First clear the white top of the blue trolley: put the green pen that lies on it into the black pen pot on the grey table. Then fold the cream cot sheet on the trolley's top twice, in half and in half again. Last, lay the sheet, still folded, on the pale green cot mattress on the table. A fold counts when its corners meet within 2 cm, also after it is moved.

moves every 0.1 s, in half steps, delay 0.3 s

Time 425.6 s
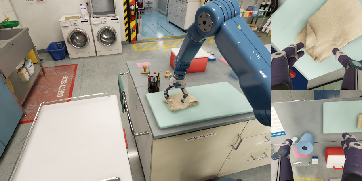C537 R685564464500600500402500479126t500425646i512574647m488574647e703504379 L553650431497600503591504460074t500550645i512459647m488459647e562527374

Li500510502m500510502
Lm500518497
Li500509502m500517497
Li500511501m500517496
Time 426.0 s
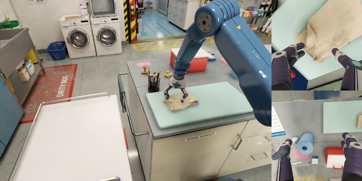C537 R685564464500600500402500479126t500425646i512574647m488574647e703504379 L553651431497600503592504460063t500545645i512465647m488465647e562527374

Li500512500m500517495
Li500513499m500516494
Li500513498m500516493
Li500511498m500514494
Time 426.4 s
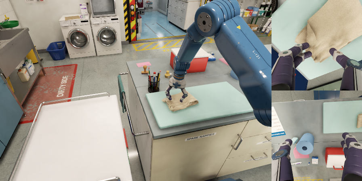C537 R685564464500600500402500479126t500425646i512574647m488574647e703504379 L553650431497600503592504460045t500542645i512476649m488484643e562527374

Lm500512494
Lm500510495
hold
L498500493500500500500
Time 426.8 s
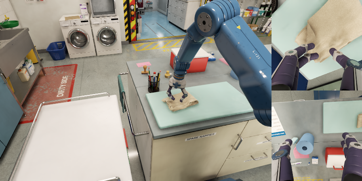C537 R685564464500600500402500479126t500425646i512574647m488574647e703504379 L553650431497600503592504460031t500542645i512488647m488500637e562527374

L499506491
L497512490m500501500
L498518489502500501500
L499518491
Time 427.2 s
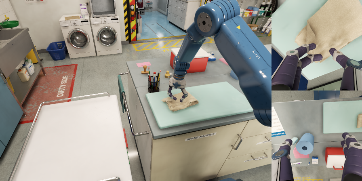C537 R685564464500600500402500479126t500425646i512574647m488574647e703504379 L553651431497600503592504460026t500542645i512490647m488508633e562527374

L499518489
L497516490503498499500
L498516489
L498514489502500501500
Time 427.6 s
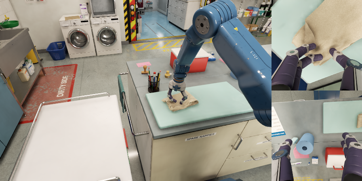C537 R685564464500600500402500479126t500425646i512574647m488574647e703504379 L553655431497600504591504460026t500542645i512490647m488508633e561529376

L497508490
hold
hold
hold
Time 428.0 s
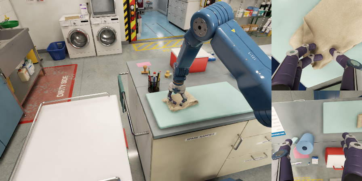C537 R685564464500600500402500479126t500425646i512574647m488574647e703504379 L553658430498600505592504460025t500542645i512490647m488508633e560531377

L496502492
L498500493497500501500
hold
hold
L497500490
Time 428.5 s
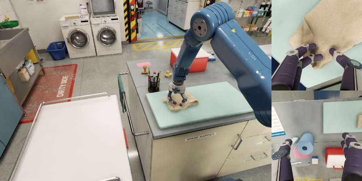C537 R685564464500600500402500479126t500425646i512574647m488574647e703504379 L553658430499600505592503460025t500542645i512490647m488508633e560532377

hold
Li500490500
Li500491499
Li500491500
Li500489500
Li500488501
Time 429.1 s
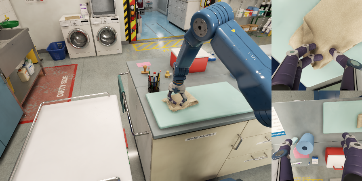C537 R685564464500600500402500479126t500425646i512574647m488574647e703504379 L553658430499600504592503460027t500542645i512488646m488508633e560532377

Li500487501
Li500490500
Li500493500
hold
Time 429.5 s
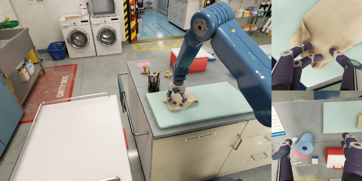C537 R685564464500600500402500479126t500425646i512574647m488574647e703504379 L553658430499600504592503460032t500542645i512476646m488508633e560532377

hold
hold
Li500489500
Li500482500
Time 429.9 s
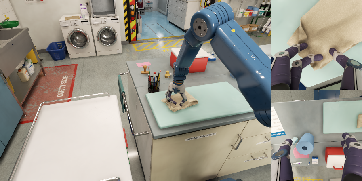C537 R685564464500600500402500479126t500425646i512574647m488574647e703504379 L553658430499600504592503460036t500542645i512468646m488508633e560532377

Li500482500
Li500485500
hold
hold
hold
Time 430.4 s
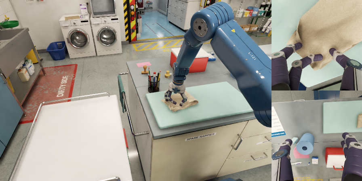C537 R685564464500600500402500479126t500425646i512574647m488574647e703504379 L553658430499600504592503460045t500542645i512451647m488508633e560532377

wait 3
L496502492500500500500
hold
hold
Li500492500
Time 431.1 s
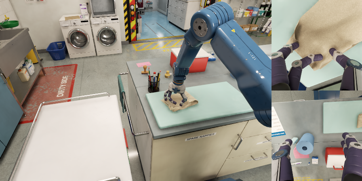C537 R685564464500600500402500479126t500425646i512574647m488574647e703504379 L553658430499600504592503460047t500542645i512447647m488508633e560532377

Li500494501
Li500494501
Li500495500
Li500494500
Li500493500
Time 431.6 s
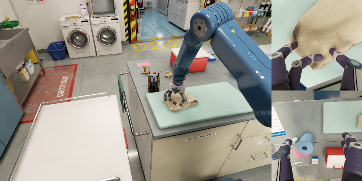C537 R685564464500600500402500479126t500425646i512574647m488574647e703504379 L553658430499600504592502460050t500542645i512440647m488508633e560532377

Li500494500
Li500494499
Li500494499
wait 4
Li500493498
hold
Li500494498
Li500496499
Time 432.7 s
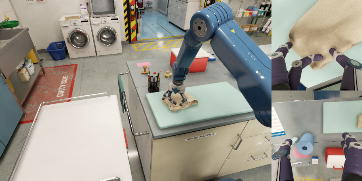C537 R685564464500600500402500479126t500425646i512574647m488574647e703504379 L553658430499600504592502460056t500542645i512430647m488508633e560532377

Li500497499
hold
hold
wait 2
L498482493
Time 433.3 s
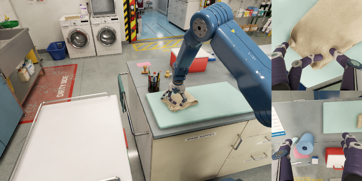C537 R685564464500600500402500479126t500425646i512574647m488574647e703504379 L553658430499600504592502460060t500542645i512421644m488508633e560532377

L498466493
L498456493
L497458490
L496472492
hold
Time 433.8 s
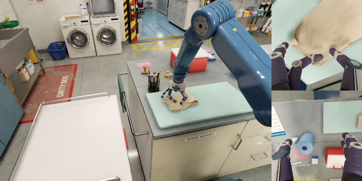C537 R685564464500600500402500479126t500425646i512574647m488574647e703504379 L553654431499600504592502460060t500542645i512421644m488508633e560530375

hold
hold
Li500507502
Li500508502
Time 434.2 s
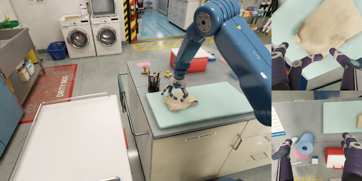C537 R685564464500600500402500479126t500425646i512574647m488574647e703504379 L553649430499600504592503460060t500542645i512421644m488508633e560527372

Li500519506
Li500519505
Li500519504
Li500519503
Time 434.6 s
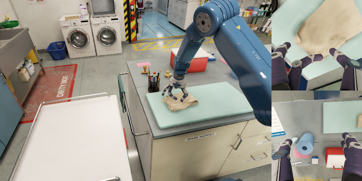C537 R685564464500600500402500479126t500425646i512574647m488574647e703504379 L553649430499600504592503460056t500542645i512429647m488508633e560527372

Li500515501
Li500513500
Li500509499
Li500507499
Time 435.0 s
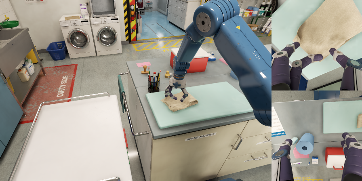C537 R685564464500600500402500479126t500425646i512574647m488574647e703504379 L553649431499600504592503460046t500542645i512450651m488508633e560527372

Li500507498
Li500506498
Li500506498
L497504497500508506500i500506498
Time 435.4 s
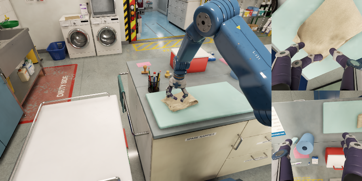C537 R685564464500600500402500479126t500425646i512574647m488574647e703504379 L553649430499600504592503460040t500542645i512461650m488508633e560527372

L497512501499514510500i500504498
L498516499499512508500
L497518495502506507500i500501499
L496518492
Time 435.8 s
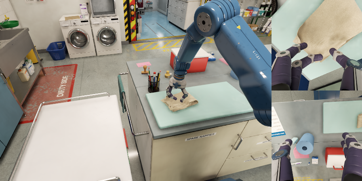C537 R685564464500600500402500479126t500425646i512574647m488574647e703504379 L553650431497600504590505456037t500542645i512469648m488508633e561527373

L497516490501500503500
L497516490501500503500
L499516491501500504500
L498510493
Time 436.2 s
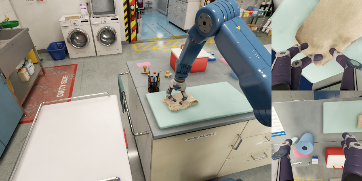C537 R685564464500600500402500479126t500425646i512574647m488574647e703504379 L553655432493600505587509452036t500542645i512470647m488508633e563529377

hold
L496500492502498501500
hold
hold
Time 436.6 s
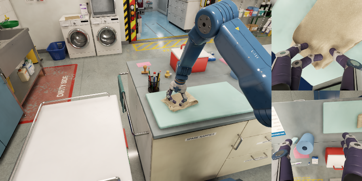C537 R685564464500600500402500479126t500425646i512574647m488574647e703504379 L553657431492600505587510452035t500542645i512471647m488508633e564530379

Li500488500
Li500482501
Li500482501
Li500482499
